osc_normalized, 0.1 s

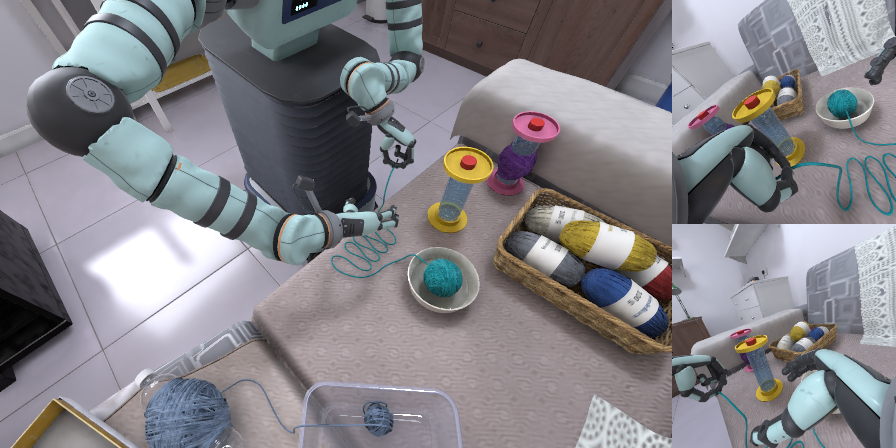R 472 -168 184, -43 76 -50, 87 49 0, 70, tips 13 -2 104, 17 80 105, 4 81 105. L 410 -24 147, 14 -24 -96, -84 -55 1, 0, tips 14 -33 91, 16 -43 92, 5 -38 53. Camera 735 -471 677, -46 37 -81, 67 74 -4

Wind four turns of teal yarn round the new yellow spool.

[0.000, 0.000, 0.000, 0.000, 0.000, 0.000, -0.74, 0.000, 0.000, 0.000, 0.000, 0.000, 0.000, 0.000, 0.000, 0.000, -0.007, -0.004, 0.017, -0.023, -0.013, -0.012, 0.99, 0.000, 0.000, 0.000, 0.000, 0.000, 0.000, 0.000, 0.000, 0.000]
